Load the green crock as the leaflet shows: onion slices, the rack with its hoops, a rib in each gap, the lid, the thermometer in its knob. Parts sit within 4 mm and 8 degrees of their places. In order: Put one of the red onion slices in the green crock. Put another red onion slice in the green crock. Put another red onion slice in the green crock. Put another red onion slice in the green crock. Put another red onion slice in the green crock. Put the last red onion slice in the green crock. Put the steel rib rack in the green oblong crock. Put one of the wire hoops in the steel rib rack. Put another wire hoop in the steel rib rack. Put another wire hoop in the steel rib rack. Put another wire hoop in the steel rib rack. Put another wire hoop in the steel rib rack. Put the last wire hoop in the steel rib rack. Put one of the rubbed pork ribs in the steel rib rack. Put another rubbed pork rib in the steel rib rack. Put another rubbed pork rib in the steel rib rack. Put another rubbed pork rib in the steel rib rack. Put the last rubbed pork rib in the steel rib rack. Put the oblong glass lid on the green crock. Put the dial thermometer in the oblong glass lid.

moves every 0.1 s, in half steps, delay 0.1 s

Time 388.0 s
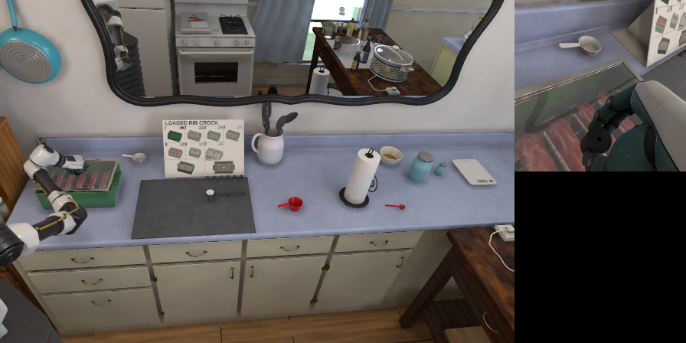C541 R311788564485597521580500560021t516528624i523564625m506565625r490543556l478541551e342766474

R501490496
Rt502522493i498487496
hold
hold
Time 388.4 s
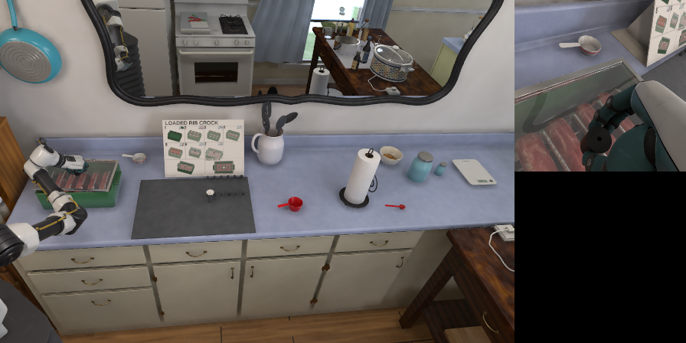C541 R311788564485597521580500560021t516528624i523564625m506565625r490543556l478541551e342766474

R501490496500498500500
hold
R502490497502496501500
R502490497
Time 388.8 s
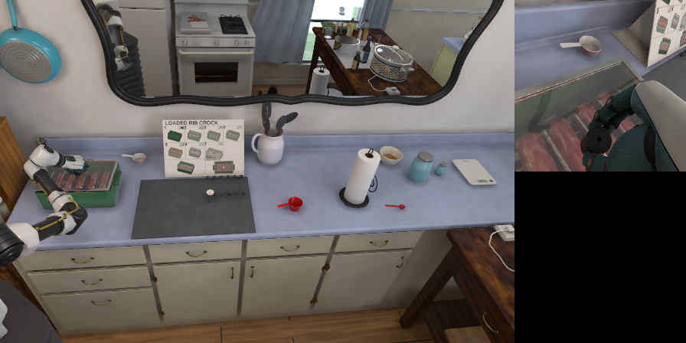C541 R311788564484597520580500560021t515528624i523564626m506565625r490543556l478541551e342766474

R502488497500496500500
hold
R501488496501496498500
hold
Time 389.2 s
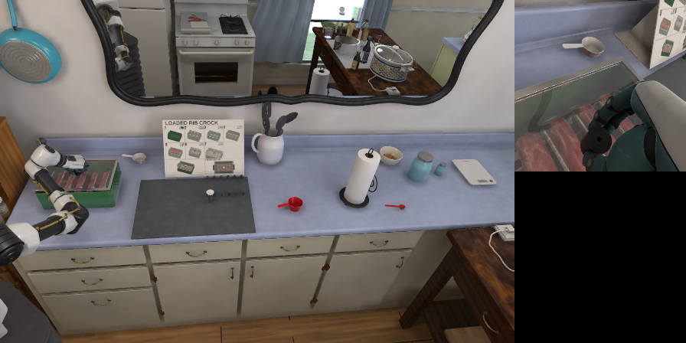C541 R311788564484597520578500562021t515528624i523564626m506565625r490543556l478541551e344765474

R501490496500496500500t501522493
hold
hold
hold
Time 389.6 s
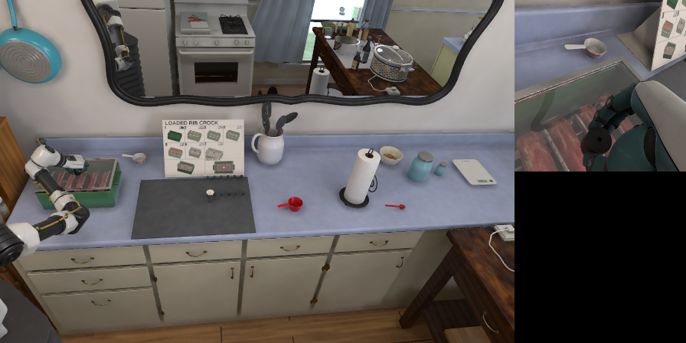C541 R311788564484597520577500564021t514528624i523563626m506565625r490543556l478541551e344765474

hold
hold
R501492496502502501500t504523492
R501494496
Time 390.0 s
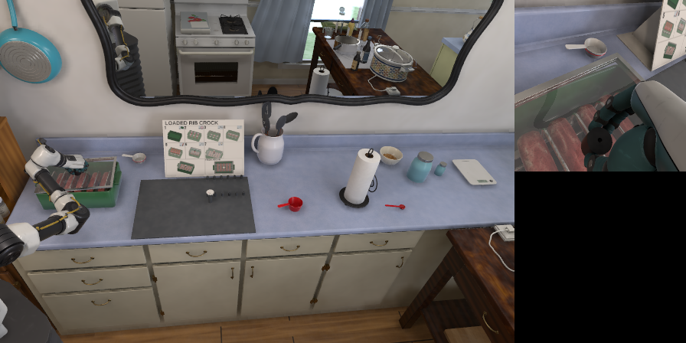C541 R311788564484597520577500564021t513528624i523563626m506565625r490543556l478541551e345765474

R501496496500504500500
R501496496
R501498496
R501500496
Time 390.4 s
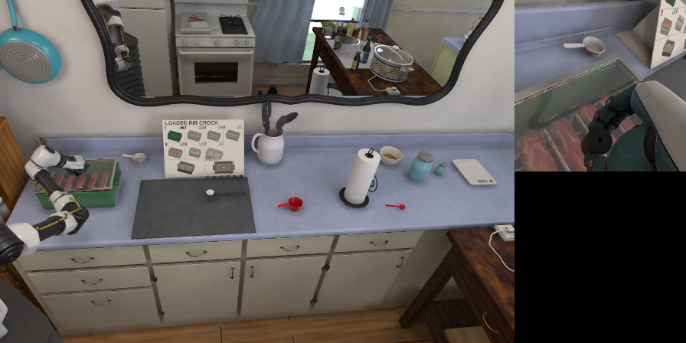C541 R311789564484597520578500562021t513528624i523563626m506565625r490543556l478541551e343766474

R501504496
R501506496
R501506496
R502508497500502500500
